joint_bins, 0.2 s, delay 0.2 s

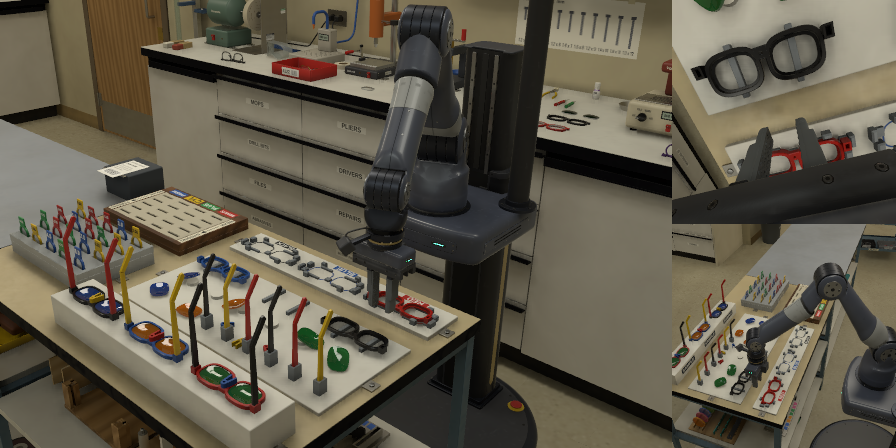R joints -22 46 83 0 51 23, 510 184 46, 1 0 -100, -1 -100 0, 29. Torso joints 540. Base. Camera 1452 892 730, -69 -60 -41, -66 75 1

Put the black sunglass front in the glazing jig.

131 136 110 128 138 125 67 128 128 128 128
